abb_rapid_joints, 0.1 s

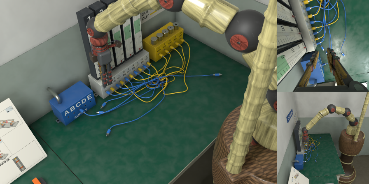R joints -35 45 21 66 3 47 -68, 622 425 172, 0 4 -100, -98 -19 0, 32. Torso joints 330. Base. Camera -396 584 1186, 64 -20 -74, -36 -93 -6
MoveAbsJ [-34.9,44.6,20.6,66.1,2.9,47.1,-68.3], vmax, fine, tool0;
g_MoveTo 32.4;
Set_torso [329.8];
Set_base [0.0,0.0,0.0];

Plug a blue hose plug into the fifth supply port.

MoveAbsJ [-37.5,46.7,20.6,64.4,3.5,46.8,-80.1], vmax, fine, tool0;
